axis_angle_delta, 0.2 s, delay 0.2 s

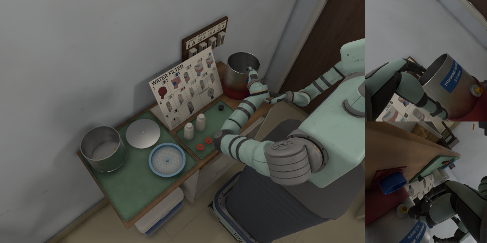R 360 -283 904, 100 1 0, -1 97 -26, 19, tips 14 22 104, 18 54 105, 3 54 105. L 428 -199 1017, 41 -35 -84, -64 54 -54, 81, tips 13 11 103, 18 -90 104, 3 -90 106. Base. Camera 37 614 1870, 41 -37 -83, -66 -75 0

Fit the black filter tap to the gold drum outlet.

right position: 0.3 0.0 -0.5; rotation: 0.80 -0.60 0.00 1.0; gripper: 0.4; thumb: 0.1 1.9 -0.6; index: -0.1 -1.3 -0.5; middle: 0.0 -0.6 -0.2
left position: 0.0 0.0 -0.5; thumb: -0.1 0.0 0.0; index: -0.1 -0.1 0.0; middle: 0.0 0.0 0.0
base: 0.0 0.0 0.0
